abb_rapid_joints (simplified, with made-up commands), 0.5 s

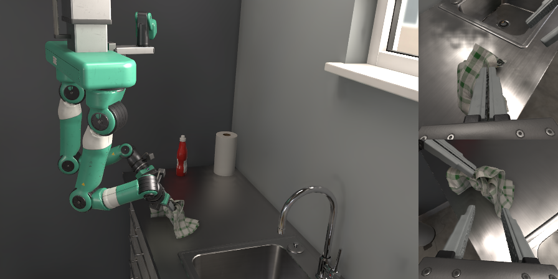R joints 45 -23 140 -129 108 -63, 223 -168 155, 52 52 -68, 66 -75 -8, 44. L joints -26 -12 123 -151 67 -35, 274 -57 137, 39 -69 -61, -87 -49 0, 2. Torso joints 449. Base. Camera -408 -1464 927, 50 80 -33, 86 -51 6
T_ROB_R: MoveAbsJ [44.6,-23.1,140.1,-129.2,107.9,-63.1], v10, fine, tool0;
T_ROB_R: g_MoveTo 44.1;
T_ROB_L: MoveAbsJ [-26.1,-12.0,123.4,-150.8,67.4,-34.9], v10, fine, tool0;
T_ROB_L: g_MoveTo 2.0;
Set_torso [448.7];
Set_base [0.0,0.0,0.0];

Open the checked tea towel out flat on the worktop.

T_ROB_L: MoveAbsJ [-28.5,-14.8,118.9,-154.2,64.1,-35.1], v80, fine, tool0;
T_ROB_L: g_MoveTo 1.1;
